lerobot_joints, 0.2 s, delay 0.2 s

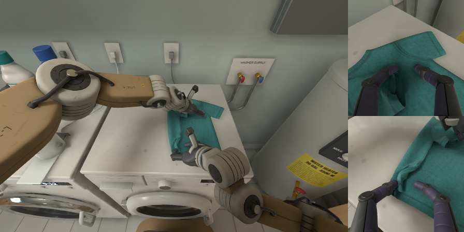R joints 28 11 -71 125 47 -88 86, 381 -10 22, 59 39 -70, 55 -84 0, 32, tips 0 -24 146, 0 24 146. L joints 95 -8 -125 57 -21 -4 -146, 590 -79 22, 53 -49 -69, -67 -74 0, 32, tips 0 24 146, 0 -24 146. Torso joints 456. Base. Head 3 46. Camera 106 4 477, 69 4 -72, 5 -100 0
{"right_j1.pos": 28.2, "right_j2.pos": 10.9, "right_j3.pos": -70.7, "right_j4.pos": 125.2, "right_j5.pos": 47.5, "right_j6.pos": -87.7, "right_j7.pos": 86.4, "right_grip.pos": 25, "right_thumb_x.pos": 0.0, "right_thumb_y.pos": -24.4, "right_thumb_z.pos": 146.0, "right_index_x.pos": 0.0, "right_index_y.pos": 23.7, "right_index_z.pos": 146.5, "left_j1.pos": 94.9, "left_j2.pos": -8.4, "left_j3.pos": -124.9, "left_j4.pos": 57.4, "left_j5.pos": -20.7, "left_j6.pos": -4.4, "left_j7.pos": -146.0, "left_grip.pos": 25, "left_thumb_x.pos": 0.0, "left_thumb_y.pos": 24.4, "left_thumb_z.pos": 145.7, "left_index_x.pos": 0.0, "left_index_y.pos": -23.8, "left_index_z.pos": 146.4, "t1.pos": 456.4, "forward.pos": 0.0, "left.pos": 0.0, "turn_left.pos": 0.0, "pan.pos": 2.9, "tilt.pos": 45.8}

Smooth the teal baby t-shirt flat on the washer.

{"right_j1.pos": 32.9, "right_j2.pos": 12.9, "right_j3.pos": -71.4, "right_j4.pos": 129.5, "right_j5.pos": 45.9, "right_j6.pos": -93.4, "right_j7.pos": 90.8, "right_grip.pos": 25, "right_thumb_x.pos": 0.0, "right_thumb_y.pos": -24.2, "right_thumb_z.pos": 146.1, "right_index_x.pos": 0.0, "right_index_y.pos": 23.8, "right_index_z.pos": 146.4, "left_j1.pos": 97.6, "left_j2.pos": -9.2, "left_j3.pos": -123.4, "left_j4.pos": 57.8, "left_j5.pos": -22.6, "left_j6.pos": -3.4, "left_j7.pos": -144.8, "left_grip.pos": 25, "left_thumb_x.pos": 0.0, "left_thumb_y.pos": 24.5, "left_thumb_z.pos": 145.7, "left_index_x.pos": 0.0, "left_index_y.pos": -23.8, "left_index_z.pos": 146.3, "t1.pos": 456.4, "forward.pos": 0.1, "left.pos": -0.2, "turn_left.pos": 0.0, "pan.pos": 2.9, "tilt.pos": 45.8}
